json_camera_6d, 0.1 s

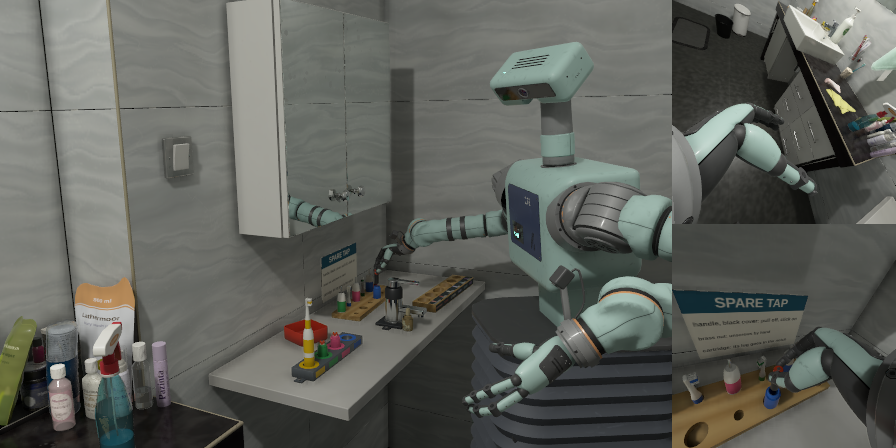R 133 147 1979, -53 84 3, -29 -22 93, 3, tips 14 29 104, 13 51 105, 5 38 54. L 201 204 831, -65 25 72, 48 -60 64, 81, tips 13 10 103, 18 -89 104, 3 -89 105. Base. Camera 1401, -3 -98 -19
{"right": {"position": [0.133, 0.147, 1.979], "rotation": [-0.795, -0.488, -0.360, -0.289, -0.218, 0.932], "gripper": 0.003, "thumb": [0.014, 0.029, 0.104], "index": [0.013, 0.051, 0.105], "middle": [0.005, 0.038, 0.054]}, "left": {"position": [0.201, 0.204, 0.831], "rotation": [-0.590, -0.762, -0.268, 0.482, -0.598, 0.640], "gripper": 0.081, "thumb": [0.013, 0.010, 0.103], "index": [0.018, -0.089, 0.104], "middle": [0.003, -0.089, 0.105]}, "base": [0.000, 0.000, 0.000]}

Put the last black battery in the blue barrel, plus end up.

{"right": {"position": [0.134, 0.157, 1.980], "rotation": [-0.797, -0.482, -0.364, -0.291, -0.222, 0.931], "gripper": 0.000, "thumb": [0.014, 0.034, 0.103], "index": [0.014, 0.046, 0.104], "middle": [0.005, 0.038, 0.053]}, "left": {"position": [0.201, 0.204, 0.831], "rotation": [-0.591, -0.761, -0.269, 0.482, -0.600, 0.639], "gripper": 0.081, "thumb": [0.013, 0.010, 0.103], "index": [0.018, -0.089, 0.104], "middle": [0.003, -0.089, 0.105]}, "base": [0.000, 0.000, 0.000]}
